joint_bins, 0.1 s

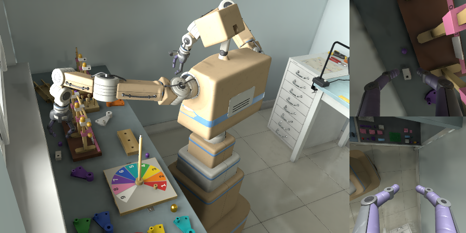R joints 133 6 -113 112 -65 9 -143, 420 -99 181, 37 -1 -93, 85 -40 34, 35, tips 0 -27 146, 0 25 146. L joints 128 69 -137 62 -76 14 134, 367 655 94, 11 7 -99, -59 -80 -12, 36, tips 0 27 146, 0 -26 146. Torso joints 377. Base. Camera -746 1121 1051, 55 -60 -58, -69 -72 9

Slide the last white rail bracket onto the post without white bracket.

128 128 128 128 128 128 128 71 128 128 128 128 128 128 124 131 128 126 131 125 133 73 128 128 128 128 128 128 128 128 128 128
